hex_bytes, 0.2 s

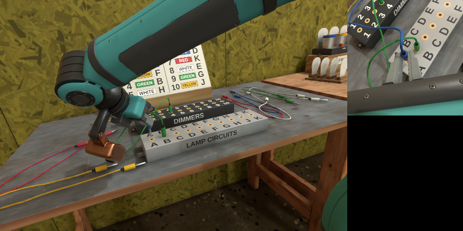R -100 205 496, 34 70 63, 88 0 -47, 12. Camera 312, -4 36 93, 99 11 0

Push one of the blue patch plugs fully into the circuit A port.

7E180282780F83B80EFF9
